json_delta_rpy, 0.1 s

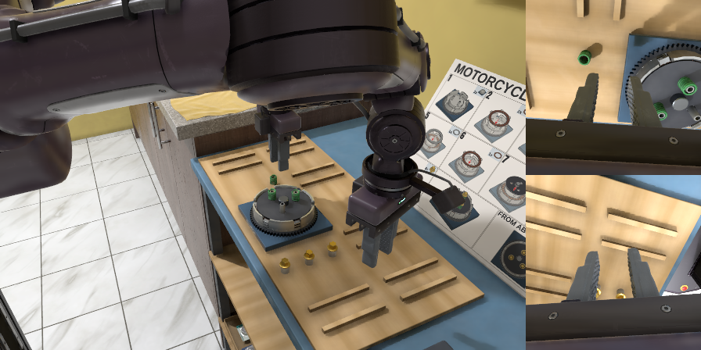R 513 -257 121, 0 0 -100, -94 -34 0, 29. L 513 81 94, 0 0 -100, 0 -100 0, 30. Base. Camera 178 -635 580, 32 77 -55, 91 -40 -4

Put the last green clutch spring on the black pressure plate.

{"left": {"position": {"x": 0.4, "y": 9.7, "z": -9.9}}}
